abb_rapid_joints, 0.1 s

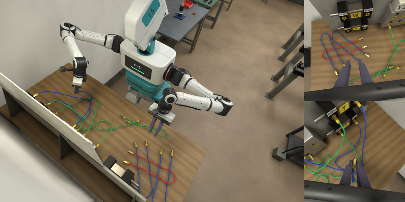R joints 117 50 -104 117 -88 98 115, 438 -270 198, 20 -26 -95, -77 -63 1, 15. L joints 122 75 -95 130 -85 92 55, 400 301 240, 36 0 -93, 0 -100 0, 26. Torso joints 326. Base. Camera 767 444 1095, -51 -26 -82, -56 83 9
T_ROB_R: MoveAbsJ [116.9,50.0,-103.6,117.3,-88.5,97.7,114.6], vmax, fine, tool0;
T_ROB_R: g_MoveTo 14.6;
T_ROB_L: MoveAbsJ [121.7,74.9,-95.1,130.0,-84.7,92.1,55.1], vmax, fine, tool0;
T_ROB_L: g_MoveTo 26.1;
Set_torso [325.8];
Set_base [0.0,0.0,0.0];

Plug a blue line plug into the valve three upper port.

T_ROB_R: MoveAbsJ [117.6,43.6,-101.6,112.5,-86.9,95.1,105.2], vmax, fine, tool0;
T_ROB_R: g_MoveTo 0.0;
T_ROB_L: MoveAbsJ [121.6,75.1,-95.2,130.1,-84.8,92.0,55.0], vmax, fine, tool0;
Set_base [0.2,0.0,0.0];
